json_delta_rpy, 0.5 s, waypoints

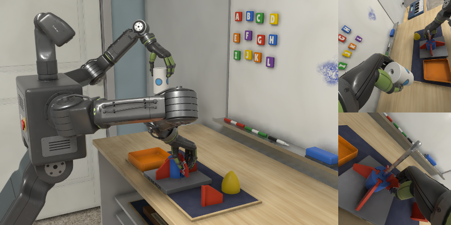R 458 -118 87, 6 1 -100, 99 11 7, 3, tips 16 37 124, 21 55 125, 4 54 125, -13 52 122, -28 51 109. L 538 245 369, 0 0 -100, -58 82 0, 59, tips 15 -11 125, 21 -85 126, 4 -83 125, -13 -79 121, -28 -81 109. Base. Camera -184 -1321 643, 42 87 -25, 90 -44 -1

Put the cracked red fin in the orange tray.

{"right": {"position": {"x": 0.0, "y": 0.0, "z": 38.0}, "rotation": {"roll": -0.4, "pitch": 0.3, "yaw": 0.0}, "grip": 0.00, "thumb": {"thumb_x": 0.9, "thumb_y": 12.8, "thumb_z": -4.7}, "index": {"index_x": -0.7, "index_y": -7.6, "index_z": -3.0}, "middle": {"middle_x": 0.7, "middle_y": -2.7, "middle_z": -1.4}, "ring": {"ring_x": 0.6, "ring_y": -2.3, "ring_z": -0.9}, "little": {"little_x": 0.1, "little_y": 0.4, "little_z": 0.0}}, "left": {"position": {"x": 0.4, "y": -0.3, "z": 0.4}, "rotation": {"roll": 0.6, "pitch": -0.4, "yaw": 0.0}, "grip": 0.46, "thumb": {"thumb_x": 0.3, "thumb_y": -13.6, "thumb_z": -1.2}, "index": {"index_x": -0.5, "index_y": 8.3, "index_z": -0.2}, "middle": {"middle_x": 0.3, "middle_y": 5.9, "middle_z": -0.9}, "ring": {"ring_x": 0.0, "ring_y": 0.2, "ring_z": 0.0}, "little": {"little_x": 0.1, "little_y": 0.2, "little_z": 0.0}}, "base": {"forward": -0.1, "left": -0.7, "turn_left": 0.0}}
